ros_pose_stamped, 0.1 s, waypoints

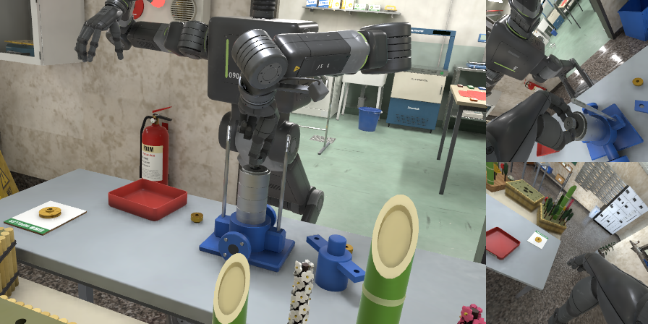R 292 -340 323, 0 0 -100, 100 0 0, 96, tips 15 -12 123, 21 106 124, 4 106 125, -13 107 122, -28 104 102. L 463 248 200, 4 -15 -99, 97 25 0, 18, tips 15 -30 124, 24 -63 125, 6 -62 125, -10 -40 65, -21 -39 59. Base. Camera 1181 615 455, -83 -46 -31, -50 86 7
right_pose: {position: {x: 0.2919, y: -0.3401, z: 0.3228}, orientation: {x: -0.707, y: -0.707, z: 0.000, w: 0.000}}
right_gripper: {position: 0.0960}
right_thumb: {thumb_x: 0.0149, thumb_y: -0.0120, thumb_z: 0.1231}
right_index: {index_x: 0.0211, index_y: 0.1056, index_z: 0.1242}
right_middle: {middle_x: 0.0039, middle_y: 0.1063, middle_z: 0.1253}
right_ring: {ring_x: -0.0125, ring_y: 0.1067, ring_z: 0.1216}
right_little: {little_x: -0.0282, little_y: 0.1044, little_z: 0.1022}
left_pose: {position: {x: 0.4628, y: 0.2476, z: 0.2000}, orientation: {x: 0.613, y: 0.787, z: -0.048, w: 0.061}}
left_gripper: {position: 0.0184}
left_thumb: {thumb_x: 0.0146, thumb_y: -0.0296, thumb_z: 0.1241}
left_index: {index_x: 0.0236, index_y: -0.0634, index_z: 0.1249}
left_middle: {middle_x: 0.0061, middle_y: -0.0625, middle_z: 0.1248}
left_ring: {ring_x: -0.0097, ring_y: -0.0403, ring_z: 0.0648}
left_little: {little_x: -0.0211, little_y: -0.0390, little_z: 0.0586}
base: {forward: 0.0000, left: 0.0000, turn_left: 0.000}

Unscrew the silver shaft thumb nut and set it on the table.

right_pose: {position: {x: 0.2922, y: -0.3404, z: 0.3226}, orientation: {x: -0.707, y: -0.707, z: 0.001, w: 0.000}}
left_pose: {position: {x: 0.4621, y: 0.2473, z: 0.1999}, orientation: {x: 0.420, y: 0.904, z: -0.033, w: 0.070}}
left_gripper: {position: 0.0034}
left_thumb: {thumb_x: 0.0169, thumb_y: -0.0494, thumb_z: 0.1175}
left_index: {index_x: 0.0220, index_y: -0.0554, index_z: 0.1224}
left_middle: {middle_x: 0.0061, middle_y: -0.0544, middle_z: 0.1209}
left_ring: {ring_x: -0.0097, ring_y: -0.0403, ring_z: 0.0619}
left_little: {little_x: -0.0201, little_y: -0.0395, little_z: 0.0557}
base: {forward: -0.0007, left: 0.0004, turn_left: 0.000}
